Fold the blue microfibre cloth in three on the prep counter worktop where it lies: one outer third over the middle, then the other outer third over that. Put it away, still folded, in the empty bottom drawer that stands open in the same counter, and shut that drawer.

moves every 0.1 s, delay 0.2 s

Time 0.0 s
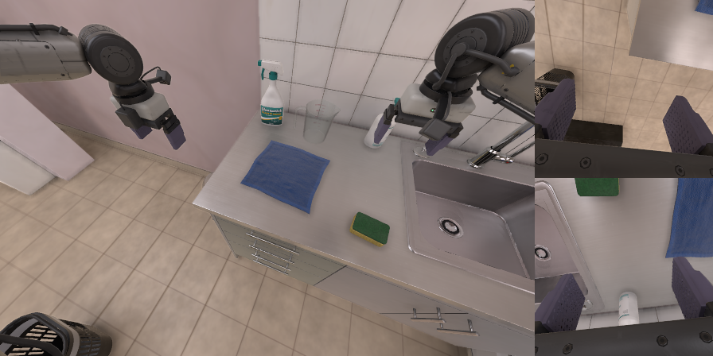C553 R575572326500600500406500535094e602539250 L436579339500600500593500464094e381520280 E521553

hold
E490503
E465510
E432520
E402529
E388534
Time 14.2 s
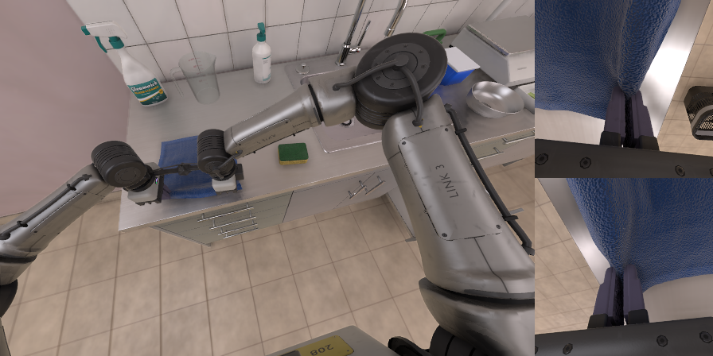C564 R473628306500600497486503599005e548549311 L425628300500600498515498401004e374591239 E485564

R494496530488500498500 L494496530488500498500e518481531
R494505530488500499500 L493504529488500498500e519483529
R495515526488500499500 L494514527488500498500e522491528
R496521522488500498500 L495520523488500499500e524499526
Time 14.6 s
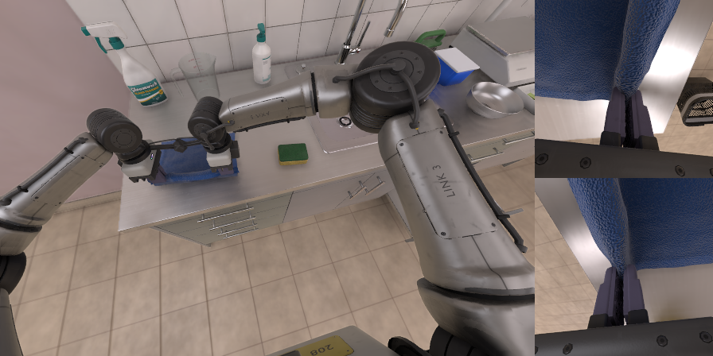C564 R470624320503598480486520597005e546556312 L422624313503598480514480403004e381584251 E485564

R497523516490500498500 L497523516490500499500e521505520
R498520510492500499525 L498520510492500499526
R499512505 L498512505
R499504503499500500535 L499504502498500500536
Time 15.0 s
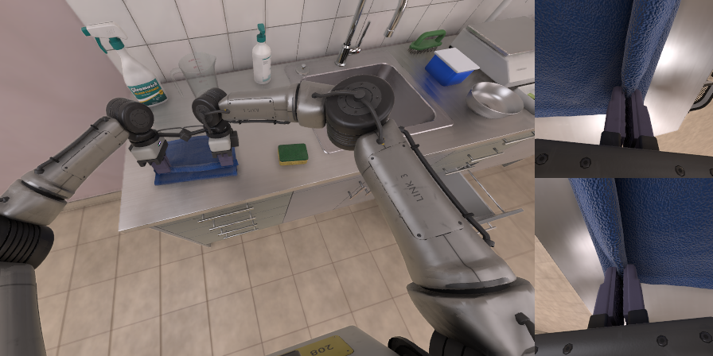C564 R469631327505594466487534593005e539568311 L420631320505594467514467407004e390585260 E485564

L499499502
R499499502 L500499502
R500498503 L500498503
R500497505 L500498504
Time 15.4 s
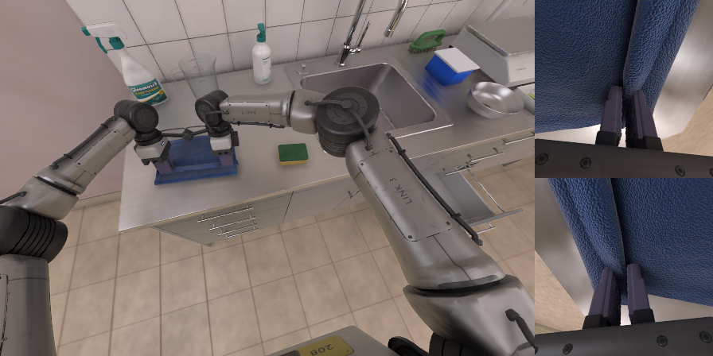C564 R469633328505593464487536592025e538569311 L420633322505593464514464408022e391586261 E485564

R499497506 L499496506
R498496508501500500500 L499495508501500500500
R499493511504500500500 L499493512504500501500
R501490516507500501500 L500491516508500501500
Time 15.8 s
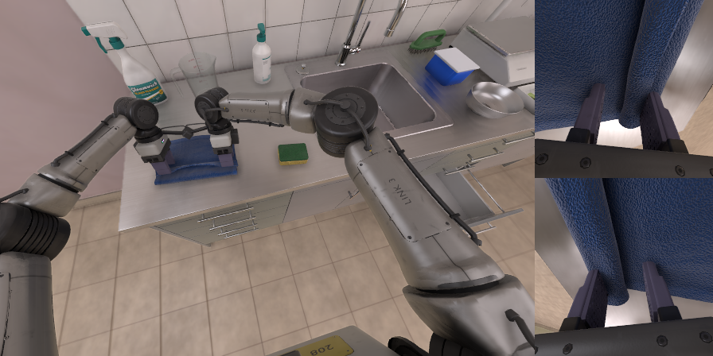C564 R468632330505593464487536592040e536569311 L420632324505593464514464408040e393585263 E485564

R502488522511500502500 L501488522511500502500
R501488527514500502488 L501487527514500502488
R499491532515500502500 L499491532515500502500
R496497534515500502500 L497498534515500502500
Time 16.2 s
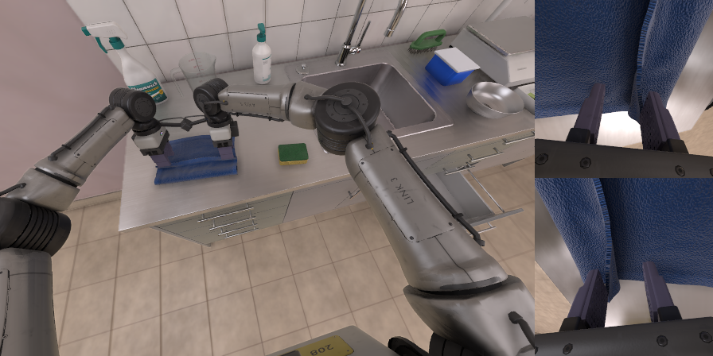C564 R469628338503597476486525596040e537565311 L420628331503597476514476404040e395582265 E485564

R496506532514500502500 L497506532513500502500
R497513527511500501500 L497512526511500502500
R498517517507500501500 L498516517507500501500
R498517508 L498517508
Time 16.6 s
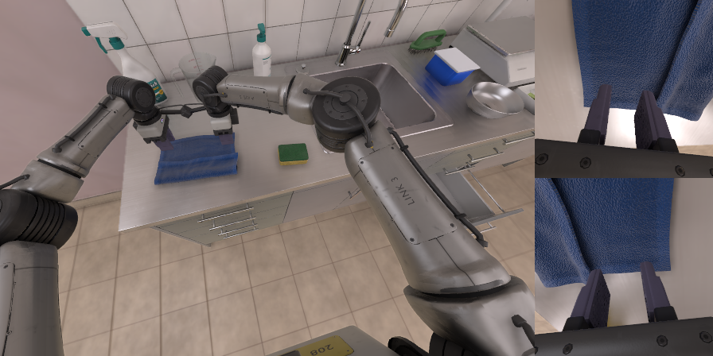C564 R467629353501600497486503599028e533565309 L419628346500600497515497401028e399582268 E485564

R500510503 L499512503
R500504501
hold
hold
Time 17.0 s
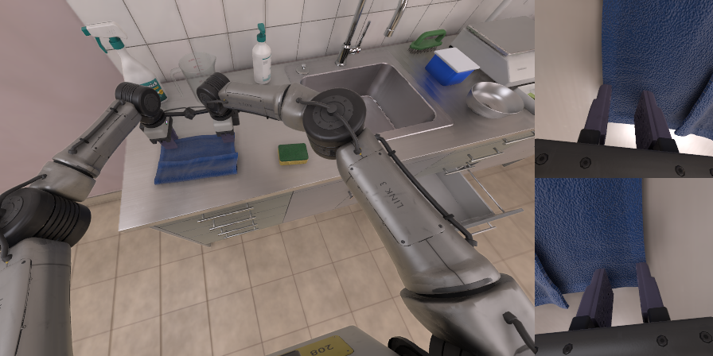C564 R467633355500600500486500599028e532569309 L418633348500600500515500401028e401584269 E485564

R496503501 L497502499
R494505503 L495505499
R495507502 L495507500
R498507501 L498507500
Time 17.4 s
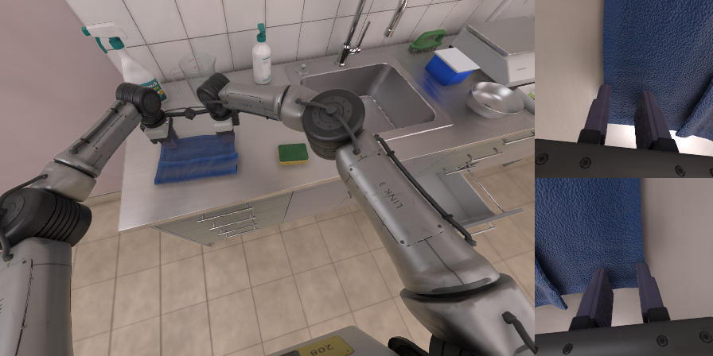C564 R466634355500600500486500599028e529570308 L418634348500600500515500401028e400585268 E485564

R500506500 L501506500
R501503500 L501504500
R501503500
R501503500500500500490 L501503499500500500490
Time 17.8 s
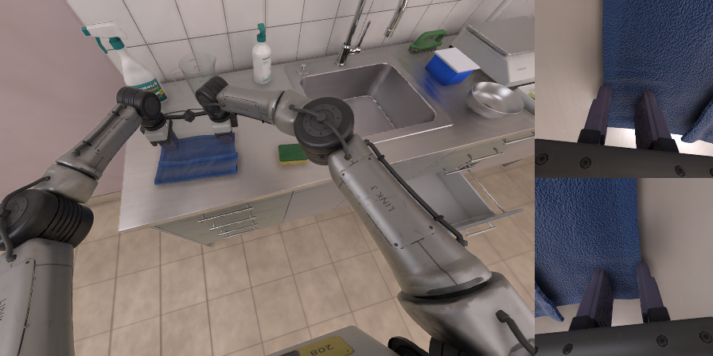C564 R465636356500600500486500599028e529572308 L417636348500600500515500401028e401586268 E485564

R501503498500500500490 L501503498500500500490
R501503496500500500490 L501503496500500500490e496498498
R502503494500500500490 L501503494500500500490
R502503494500500500491 L501503493500500500491
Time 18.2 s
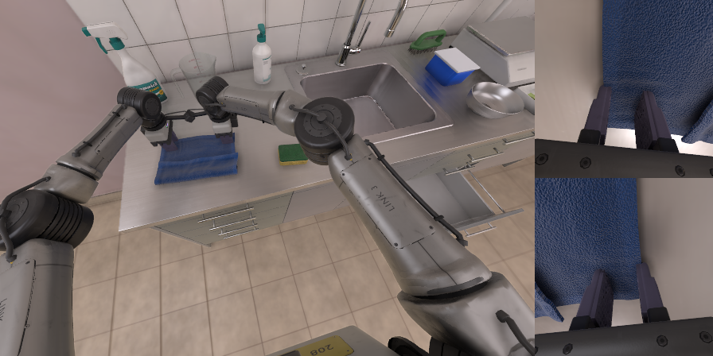C564 R465636356500600500486500599020e529571308 L417636348500600500515500401022e400586268 E485564

R502503493500500500491 L501503493499500500492
R501503493499500500491 L501503493
R501503495499500500494 L501503495500500500495
hold
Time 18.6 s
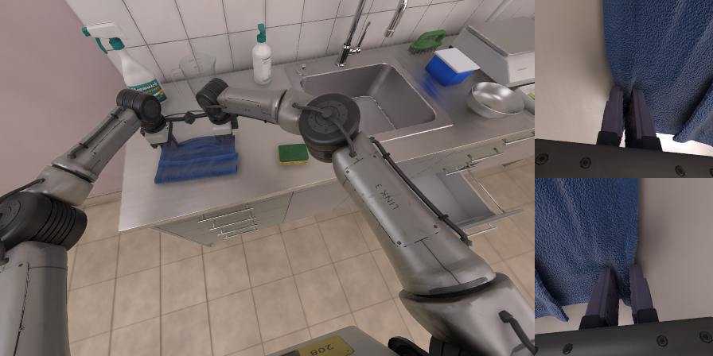C564 R465636354500600500486500599009e531570309 L417636346500600500515500401008e398585266 E485564

L500503497
hold
hold
hold
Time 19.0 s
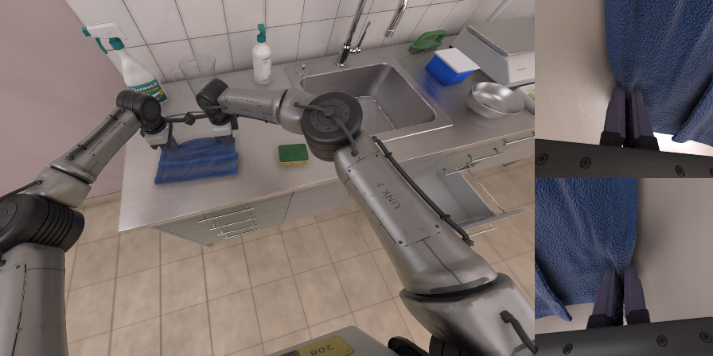C564 R465636353499600500486500599005e531570309 L417636346500600501514501401004e397585266 E485564

hold
R501503498500500499490
hold
hold
R501492496e503490500 L500492496
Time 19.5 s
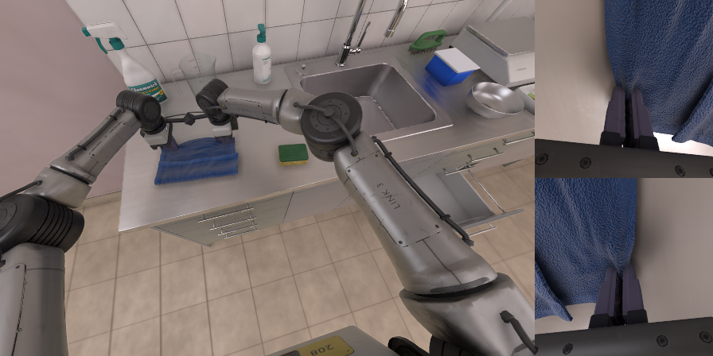C564 R465636353500600500486500599004e531570309 L417636345500600501514501401004e397585266 E485564

R501480494500500500500e507481501 L500480494
R501472490502500501500e513473503 L501472489502500501500
R501471485505500501500 L501470485505500501500
R503476477508500501500 L502477477507500501500
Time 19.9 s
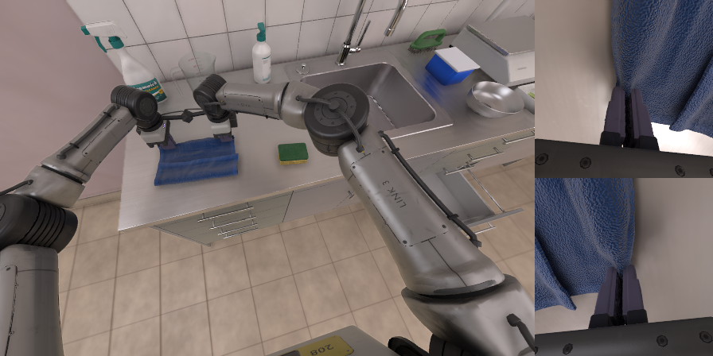C564 R466629351500600501486499599004e534563310 L418629343499600502514502401004e394582264 E485564

R503483470510500501500 L503484471509500501500
R504493467511500501500 L503493468511500501500
R503501468511500502500 L503501468512501501500
R503510470512500502500 L503511470512501501500
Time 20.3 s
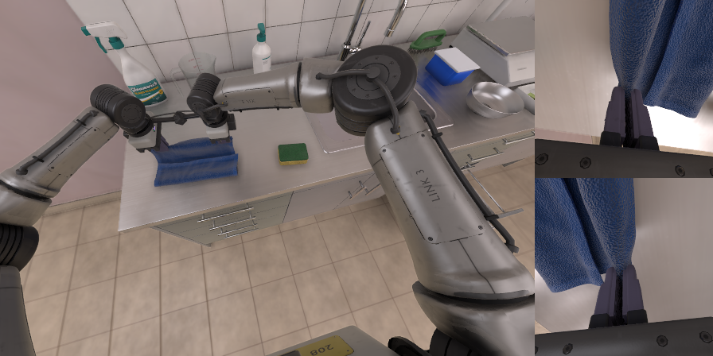C564 R467622340498599515486485598004e542549310 L419621332497599515514515402004e382580253 E485564

R503517473512500502500 L503518474512500501500
R502521479511500501500 L502521481511500501500e486508477
R501519487508500501526 L502519487509500501526e490507482
R500511494505500501500 L501512494505500501500
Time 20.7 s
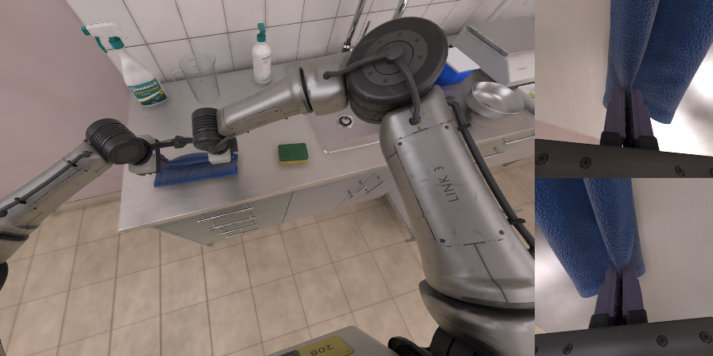C564 R468628328496595531487469594004e541544308 L420628321496595531513532406004e374584241 E485564

R501503498502500500536 L500504498502500501536
L500499499
R500498499 L500499498
R500498496 L500498497
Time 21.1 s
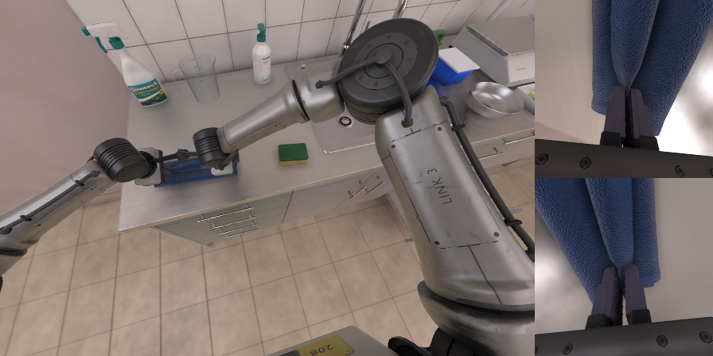C564 R468631326495594535487465593017e540544308 L420631319495593536513536408013e372586238 E485564

R500498495 L500498495
R501497494 L501497494
R501495493500500500516 L501495493499500499516
R501491491496500500500 L501491491496500499500
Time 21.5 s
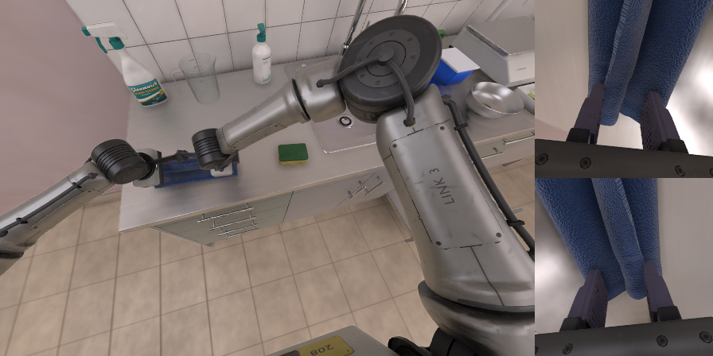C564 R469630325495594535487465593040e540543307 L420630317494593536513536408040e372585237 E485564

R501487490492500499500 L500487490492500499500
R501484492488500498500 L500484492488500499500
R499484495485500497500 L499484496485500498500
R498490505484500497500 L498489506484500498500
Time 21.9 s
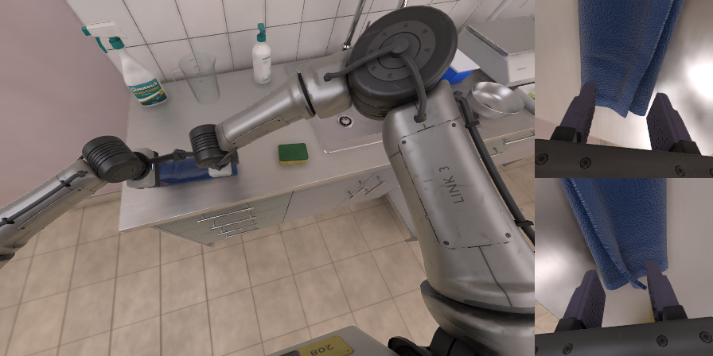C564 R469624320497597523486477596056e543541308 L420624313496597523513523404056e372582238 E485564

R497496515485500498500 L497495515485500498500
R498501519487500499500 L497500519487500498500
R498502516490500499500 L498502517491500498500
R499502509 L499502509495500499500
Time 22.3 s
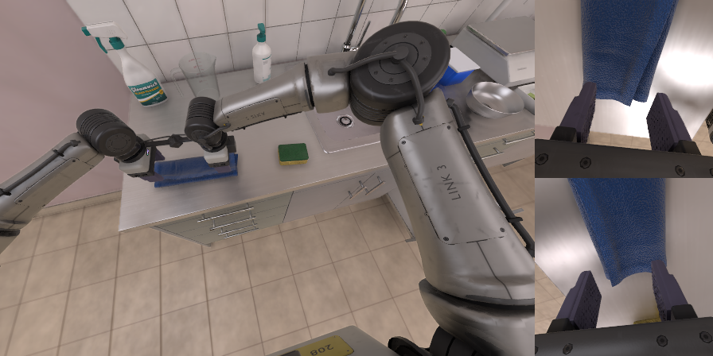C564 R468622326500600502486498599056e544548310 L419622319500600503514503401056e377580246 E485564

R499501503499500500500 L499501502
hold
hold
R500507499 L500507500
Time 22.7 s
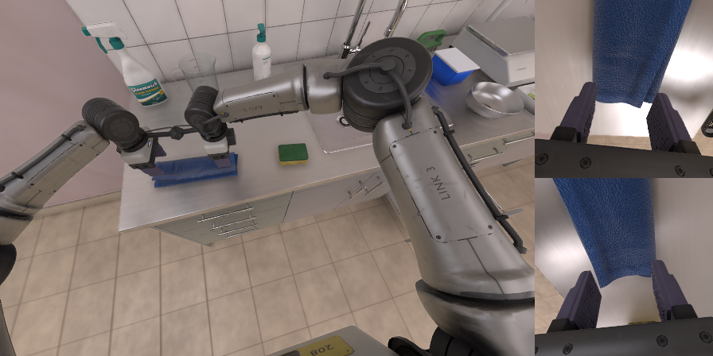C564 R468622328500600500486500599056e543550310 L419622320500600500514500401056e379580249 E485564

R500514497 L501514500
R501520497 L501520499
R500521499 L500521500
R500519500 L500519501
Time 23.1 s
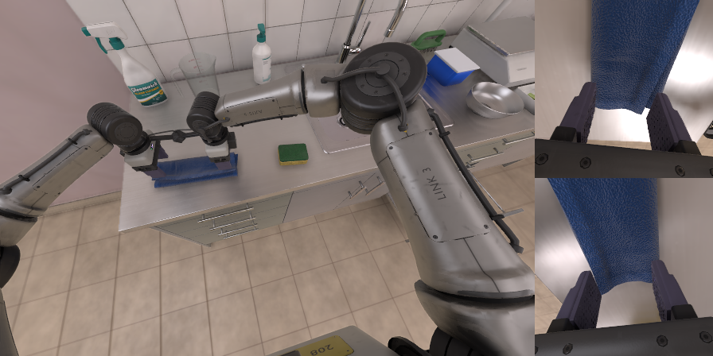C564 R468627327500600500486500599056e543553311 L419627320500600500514500401056e379583249 E485564

R500515500 L500515500
R500510501 L500510500
R500507500500500500490e497500499 L500507500500500500490
R500504500500500500490e498499499 L500504500500500500490e500498500
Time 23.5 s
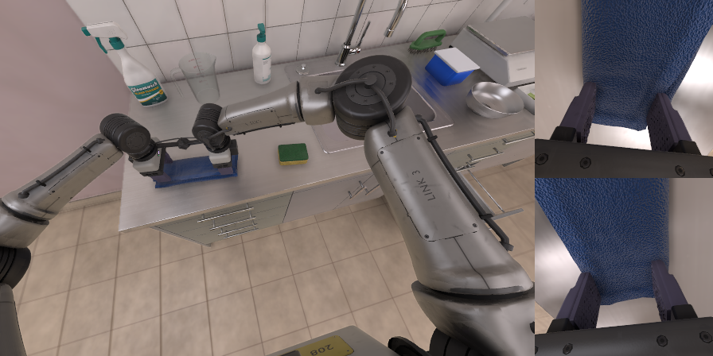C564 R468634327500600500486500599056e542557311 L419634321500600500514500401056e380586249 E485564

R501503500500500500490 L500503499500500501490
L500503499500500501490
L500503499500500500490
R501503499500500500490 L500503499500500500490
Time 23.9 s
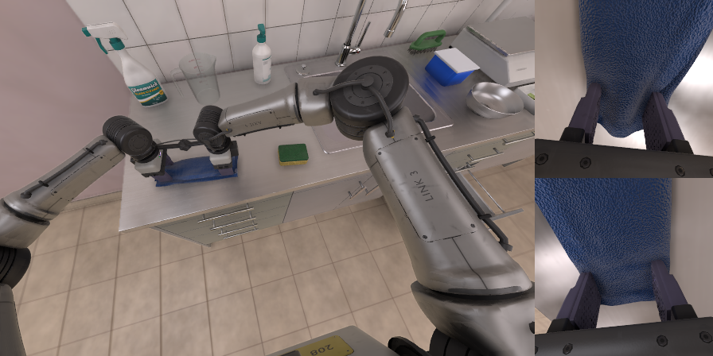C564 R468635327500600500486500599046e542557311 L419635321499600500514501401045e380585249 E485564

R501503499500500500490 L500503499500500500490
R501503499500500499490 L500502499500500500490
R501503499500500499490 L500502499499500500490
R501503499500500500490 L500503499499500500490
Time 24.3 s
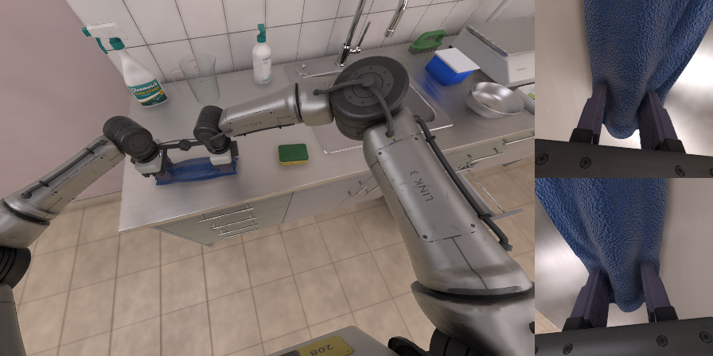C564 R468635327500600500486500599029e541557311 L419635321500600501514501401036e380585249 E485564

R501502500500500500490 L500503499500500500490
R501502500500500500490 L500502498500500500490
R501503499500500500491 L500502498500499500490
R502503499500500500493 L500503499500499500491
